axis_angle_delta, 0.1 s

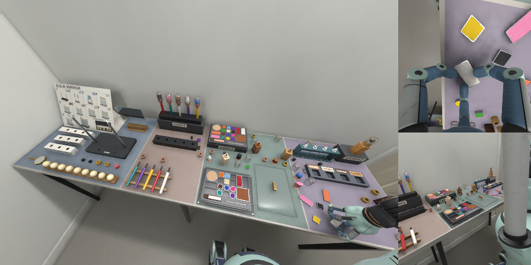R 242 -354 19, 0 0 -100, 93 -38 0, 31, tips 0 -23 132, 22 12 133, -19 10 132. Base. Camera 49 224 713, 65 12 -75, 18 -98 0

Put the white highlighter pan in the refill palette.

position: 0.8 2.7 2.9; rotation: -0.01 -0.01 1.00 3.9; gripper: 1.6; thumb: 0.0 0.1 0.0; index: -0.5 -0.3 -0.3; middle: 0.1 0.2 0.0
base: 0.0 0.0 0.0
